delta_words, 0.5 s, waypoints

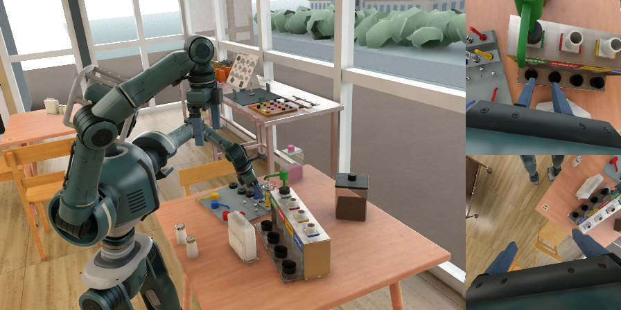R -92 337 976, 0 100 0, 30 0 95, 110. L 46 778 1448, 43 90 5, 11 0 -99, 34. Base. Camera 1804, -3 38 92, 100 8 0

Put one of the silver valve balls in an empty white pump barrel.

R right 0 L left 39 down 90 away 138 tipnear 3 ccw 19 tipleft 11 B500500500
